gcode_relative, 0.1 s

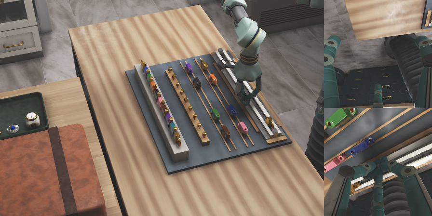R 422 -276 960, 1 0 -100, -99 -13 -1, 12, tips 0 -14 147, 12 7 146, -13 8 147. L 520 153 1175, 0 0 -100, 0 -100 0, 142, tips 0 82 147, 71 -41 147, -71 -41 147. Base. Camera 1487 592 2136, -46 -57 -67, -77 64 -2

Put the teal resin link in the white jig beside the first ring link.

T1 G91 G1 X-2.6 Y17.4 Z1.0 A0.0 B0.0 C0.0 S0.3
